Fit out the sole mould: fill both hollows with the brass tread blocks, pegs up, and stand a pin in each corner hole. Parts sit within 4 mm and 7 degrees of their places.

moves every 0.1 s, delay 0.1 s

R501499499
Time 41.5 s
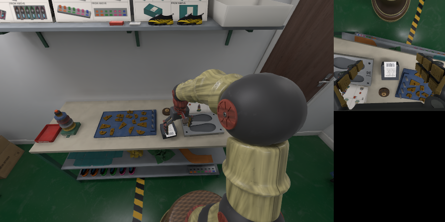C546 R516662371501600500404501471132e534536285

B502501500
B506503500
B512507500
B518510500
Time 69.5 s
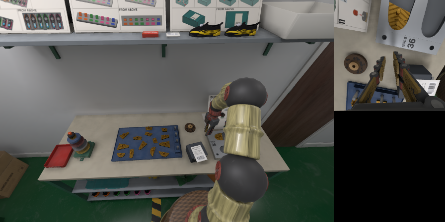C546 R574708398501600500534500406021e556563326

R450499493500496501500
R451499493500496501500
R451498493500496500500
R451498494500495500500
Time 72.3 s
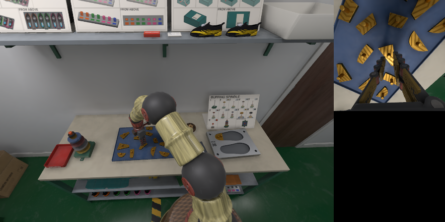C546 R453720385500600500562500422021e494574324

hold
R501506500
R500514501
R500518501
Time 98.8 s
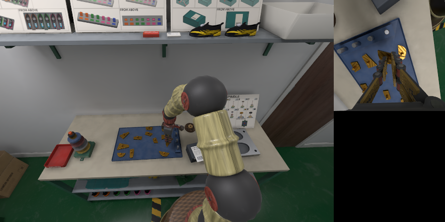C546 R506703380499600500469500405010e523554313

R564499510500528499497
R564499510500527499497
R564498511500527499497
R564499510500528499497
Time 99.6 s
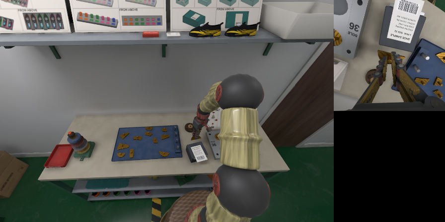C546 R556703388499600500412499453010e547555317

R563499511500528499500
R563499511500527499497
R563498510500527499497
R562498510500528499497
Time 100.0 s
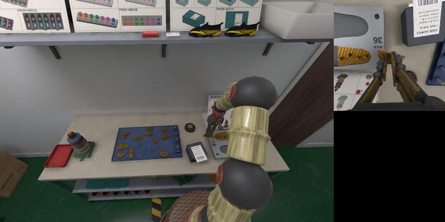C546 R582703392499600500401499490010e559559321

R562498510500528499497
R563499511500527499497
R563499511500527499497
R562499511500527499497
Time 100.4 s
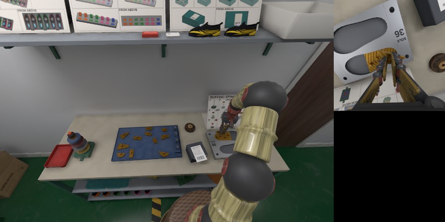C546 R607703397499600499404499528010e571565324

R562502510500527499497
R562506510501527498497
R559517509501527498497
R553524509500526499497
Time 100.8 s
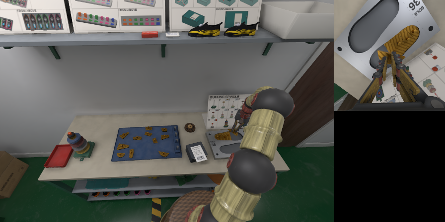C546 R632706401499600500422500562010e584575328

R540523506500520499497
R526513504501514499500
R511503501
hold
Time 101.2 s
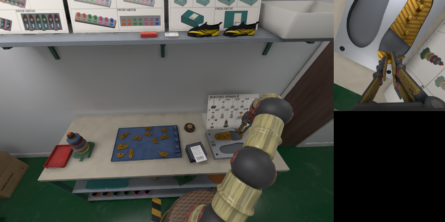C546 R646715403499600499440500580010e594587331

hold
R499499499500500499500
hold
hold
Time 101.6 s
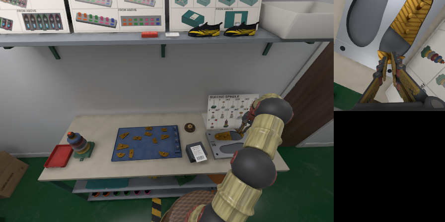C546 R647714404500600500441500580010e595588332

hold
hold
R498496498
R497496498
hold
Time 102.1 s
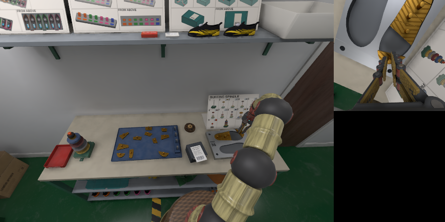C546 R647714404500600500441500580010e594588332

hold
hold
R499498498500505500500
R499500498500510500500
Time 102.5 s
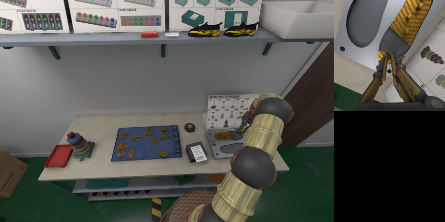C546 R647714404500600500441500580010e594587332

R499503498500508500500
R500506498
R500509498
R499511498
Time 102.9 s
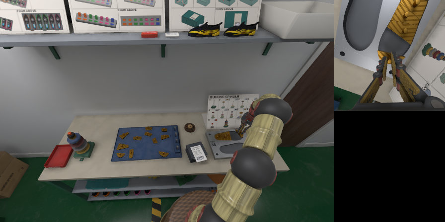C546 R647716403500600499448501586010e595588332

R499510499
R499508499501500500500
R500506499
R500505498
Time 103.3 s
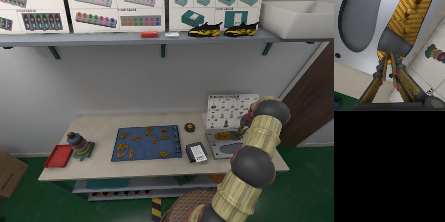C546 R647721403500600500448500586010e595591333

R502503499
R503501499
R503499499
R502498499
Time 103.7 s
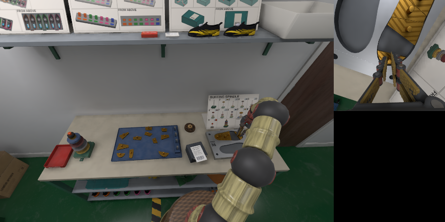C546 R648724403500600500448500586010e596593334

hold
hold
R499499499500500500511
hold
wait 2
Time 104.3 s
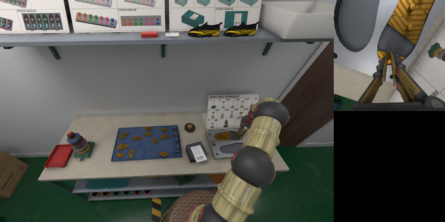C546 R648724404500600500448500586010e597594334

hold
R499497498
R499491498
R498482499
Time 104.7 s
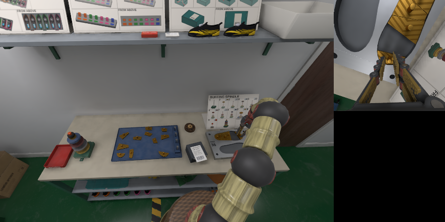C546 R648724404500600500448500586021e597594334

R494470499500499500500
R487463499500498500500
R473465499500495500500
R461474499500492500500
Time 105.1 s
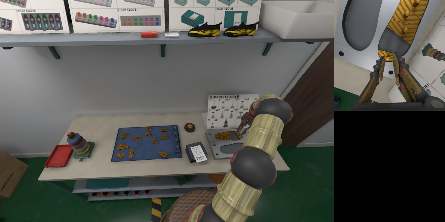C546 R646714403500600500447500585021e593587331

R452486499499489500500
R451494500499488500500
R451498501500488500500
R451499501500488501500
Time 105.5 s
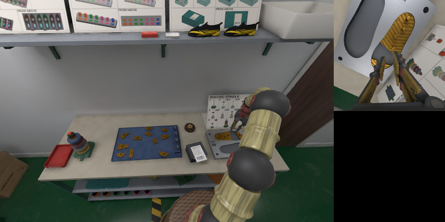C546 R629708404501600500436501577021e584577330

R451497501500488501500
R450498500500488501500
R451498501500488501500
R451498502500488501500
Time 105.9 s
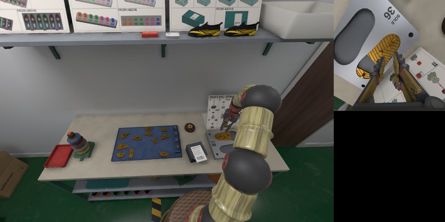C546 R609708405501600500424500565021e574572330

R451498503500489500500
R450498502500489500500
R451498503500488501500
R451498503500488501500
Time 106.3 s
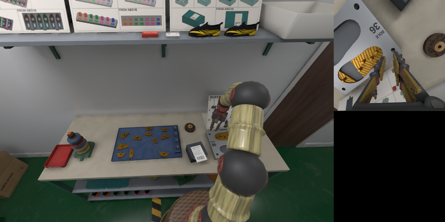C546 R589708407501600500414501551021e564569331

R452498504500488501500
R451498504500488501500
R451498504500488501500
R451499504500488500500
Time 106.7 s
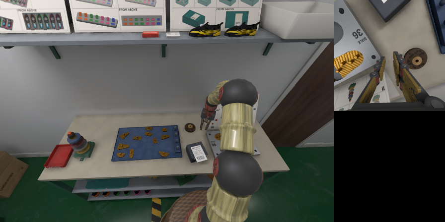C546 R570708409500600500407500536021e554568332

R451498505500488500500
R451498505500488501500
R452498506501488501500
R452499506501488501500
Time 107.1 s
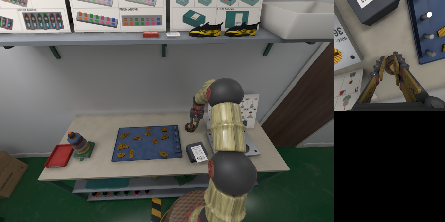C546 R550708411501600499402501519021e545568333

R451498507500489501500
R451498507500489501500
R452498508500488501500
R452500507500488500500
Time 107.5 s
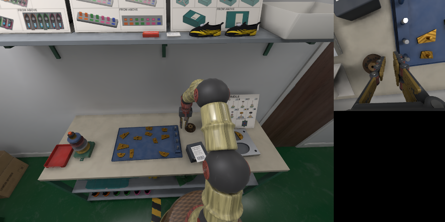C546 R530708415500600500400500503021e535569335

R452505508500488500500
R452514508501488501500
R454523508501489501500
R456526508500490501500
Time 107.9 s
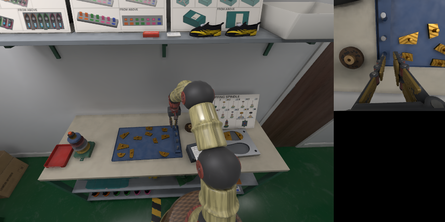C546 R511710418501600500401501486021e525574338

R465521507500492501500
R476512505501495501500
R490503502
R497498499501499501500
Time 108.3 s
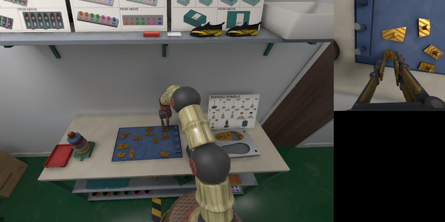C546 R496720421501600499403501475021e517583342

hold
Re498504508
hold
R501499500
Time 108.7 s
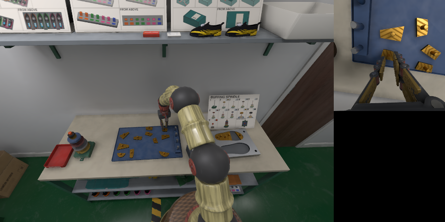C546 R495719421500600500403500474021e516583343

R502500499
R502502500
R502506501
R501512501
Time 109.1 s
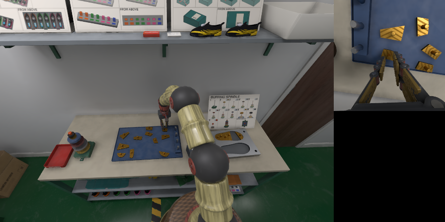C546 R495720422500600500403500474021e516583343

R501515500
R501513499
R501508499500500500486
R501503499
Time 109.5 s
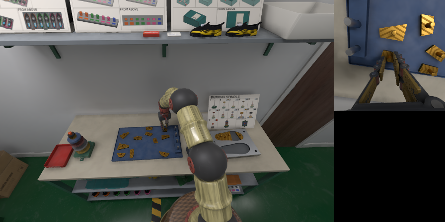C546 R495726422500600500403500474021e516587345

hold
hold
hold
hold
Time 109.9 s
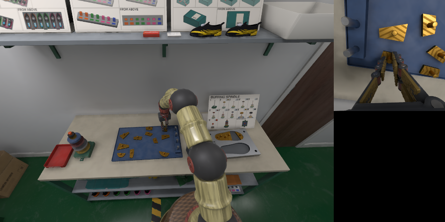C546 R495727422500600500403500474012e516588345

R500497499
R500492499
R502483499500500500497
R507472498500502500497
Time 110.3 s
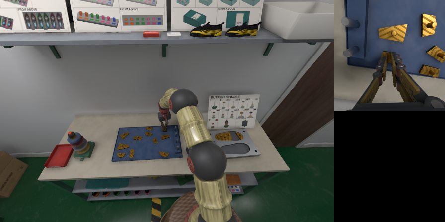C546 R495727422500600500403500474010e516587345

R514463496500506500497
R526459492500511500497
R538460490500517500497
R545466488500523500497
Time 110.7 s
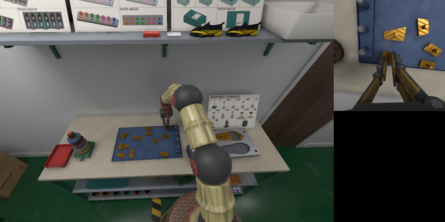C546 R500714420500600500402500482010e520578340

R546473488499527500497
R546485488499529500500
R546494490499530500500
R546499490499530500500
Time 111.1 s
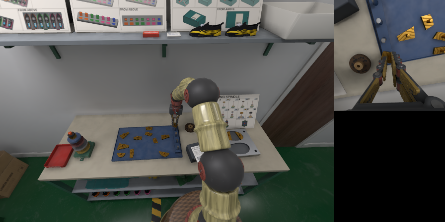C546 R518703416500600500401500517010e529568334

R546498491500530499500
R546497491500530499500
R546497490500530499500
R546498491499529500500
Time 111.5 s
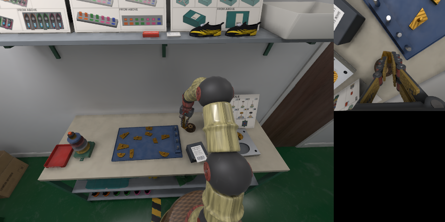C546 R536703412500600500417500556010e538565331

R545498492500529500500
R545498493500530499500
R545498493500530499500
R546498494500529499500
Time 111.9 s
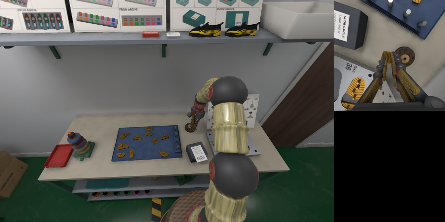C546 R555703409499600500448500585010e547565330

R546498495500529500500
R545498495500530500500
R545498496500530499500
R545498497499530499500
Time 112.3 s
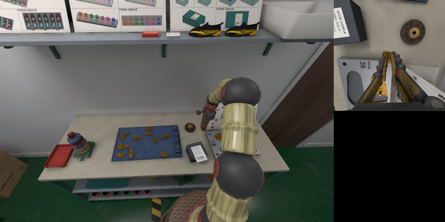C546 R574703408499600500487500599010e557565329

R545497497500529499500
R545498497500529499500
R545497498500529499500
R545497499500530499500
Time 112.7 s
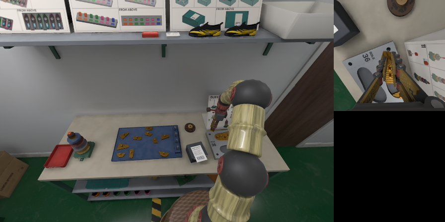C546 R593704407499600500529500596010e566568329

R545498500500530499500
R545499500500529499500
R545501500500529500500
R545507501501529499500
